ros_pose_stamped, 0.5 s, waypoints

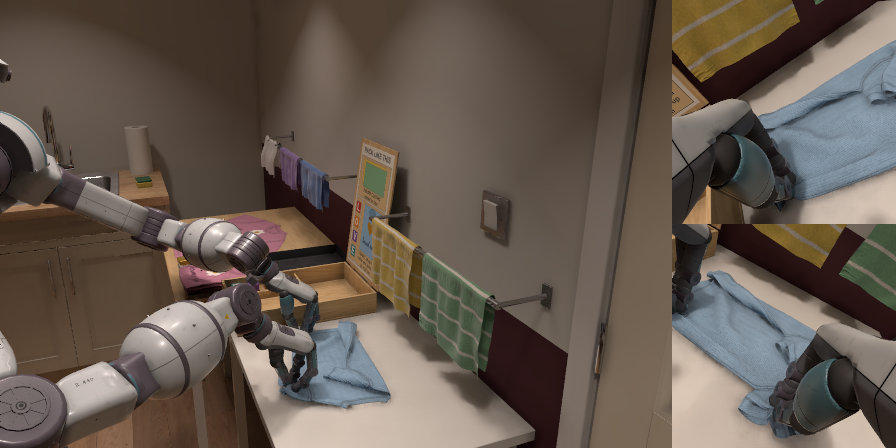R 732 -121 822, 0 9 -100, 99 13 1, 0, tips 21 49 154, 32 61 155, 6 63 154. L 767 92 822, 3 -8 -100, -100 -6 -3, 0, tips 20 -49 154, 28 -60 154, 5 -63 154. Base. Camera 693 -1214 1543, 12 94 -31, 99 -13 -1
right_pose: {position: {x: 0.7320, y: -0.1208, z: 0.8216}, orientation: {x: -0.657, y: -0.753, z: -0.033, w: 0.029}}
right_gripper: {position: 0.0000}
right_thumb: {thumb_x: 0.0207, thumb_y: 0.0493, thumb_z: 0.1536}
right_index: {index_x: 0.0320, index_y: 0.0612, index_z: 0.1545}
right_middle: {middle_x: 0.0060, middle_y: 0.0630, middle_z: 0.1536}
left_pose: {position: {x: 0.7669, y: 0.0918, z: 0.8220}, orientation: {x: 0.727, y: -0.685, z: 0.038, w: 0.018}}
left_gripper: {position: 0.0000}
left_thumb: {thumb_x: 0.0195, thumb_y: -0.0486, thumb_z: 0.1542}
left_index: {index_x: 0.0278, index_y: -0.0599, index_z: 0.1539}
left_middle: {middle_x: 0.0053, middle_y: -0.0632, middle_z: 0.1539}
base: {forward: 0.0000, left: 0.0000, turn_left: 0.000}

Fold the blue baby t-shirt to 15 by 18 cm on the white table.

right_pose: {position: {x: 0.7347, y: -0.1216, z: 0.8363}, orientation: {x: -0.657, y: -0.752, z: -0.010, w: 0.049}}
right_thumb: {thumb_x: 0.0250, thumb_y: 0.0794, thumb_z: 0.1409}
right_index: {index_x: 0.0281, index_y: 0.0419, index_z: 0.1460}
right_middle: {middle_x: 0.0061, middle_y: 0.0564, middle_z: 0.1502}
left_pose: {position: {x: 0.7689, y: 0.0932, z: 0.8315}, orientation: {x: 0.728, y: -0.685, z: 0.019, w: 0.036}}
left_thumb: {thumb_x: 0.0250, thumb_y: -0.0809, thumb_z: 0.1408}
left_index: {index_x: 0.0288, index_y: -0.0414, index_z: 0.1461}
left_middle: {middle_x: 0.0065, middle_y: -0.0547, middle_z: 0.1502}
base: {forward: 0.0001, left: 0.0000, turn_left: 0.000}
